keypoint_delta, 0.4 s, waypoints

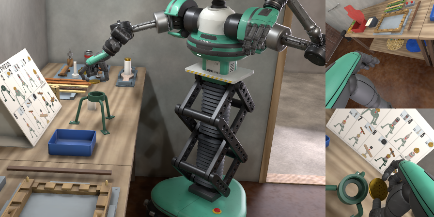R -253 503 1605, 1 100 0, -99 1 -10, 26, tips 16 19 106, 17 76 107, 6 44 64, -10 42 58, -22 41 53. L 320 274 1343, 0 100 0, 65 0 76, 96, tips 15 12 123, 21 -106 124, 4 -106 125, -13 -107 122, -28 -104 102. Base. Camera 1472, 2 35 94, 100 -5 0

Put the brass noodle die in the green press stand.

R505502441484501495515500498t500504499i500497499m500500500r500500500l501499501 L500500501 B500500500
